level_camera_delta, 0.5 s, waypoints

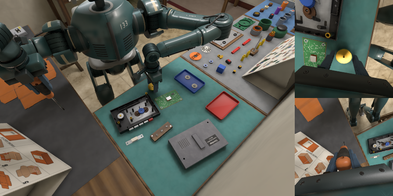R -381 426 343, -1 100 3, 91 0 41, 32. L -8 651 516, 0 100 -1, -45 1 89, 56. Base. Camera 676, -4 83 56, 100 5 0

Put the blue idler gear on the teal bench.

R500500500500500500469 L499470498501500500476 B500500500
